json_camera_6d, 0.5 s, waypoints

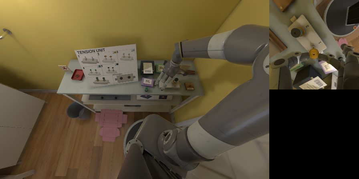R 251 -87 740, 0 44 90, -66 67 -33, 24, tips 0 -26 159, 30 95 176, 0 22 160, -30 95 176. Camera 714, 0 -44 -90
{"arm": {"position": [0.251, -0.087, 0.740], "rotation": [0.751, 0.592, -0.294, -0.660, 0.675, -0.329], "gripper": 0.024, "thumb": [0.000, -0.026, 0.159], "index": [0.030, 0.095, 0.176], "middle": [0.000, 0.022, 0.160], "ring": [-0.030, 0.095, 0.176]}}

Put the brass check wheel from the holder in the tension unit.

{"arm": {"position": [0.251, -0.085, 0.746], "rotation": [0.751, 0.592, -0.293, -0.660, 0.675, -0.329], "gripper": 0.010, "thumb": [0.000, -0.016, 0.154], "index": [0.030, 0.096, 0.176], "middle": [0.000, 0.007, 0.153], "ring": [-0.030, 0.096, 0.176]}}
